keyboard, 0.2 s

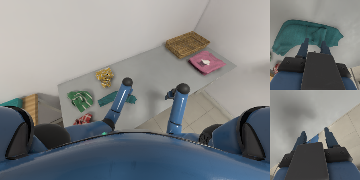R 302 707 326, 0 98 18, 100 0 0, 60. L -82 756 383, -13 99 6, 90 14 -40, 42. Base. Head 0 60. Camera 1626, 0 87 50, 100 0 0

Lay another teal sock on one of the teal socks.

L> d14 f1 s6 x10
